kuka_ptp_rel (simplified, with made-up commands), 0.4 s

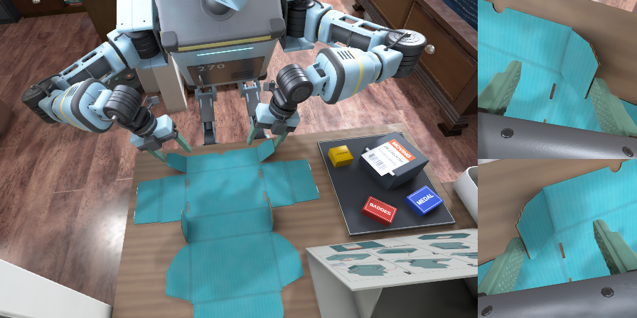R joints 110 58 -65 125 97 -85 67, 439 -186 76, 1 35 -94, 1 94 35, 74. L joints 129 40 -88 120 -82 73 -100, 442 73 76, 0 -35 -94, 1 94 -35, 74. Torso joints 253. Base. Camera 965 -25 708, -60 2 -80, 13 99 -7

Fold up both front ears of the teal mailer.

R: PTP_REL {A1 -6.90, A2 1.33, A3 4.49, A4 -0.33, A5 5.50, A6 13.92, A7 -4.63}
R: GRIP(82.5)
L: PTP_REL {A1 -6.12, A2 1.92, A3 3.84, A4 0.77, A5 0.61, A6 -13.41, A7 -2.84}
L: GRIP(71.6)
SET_torso({t1 1.0})
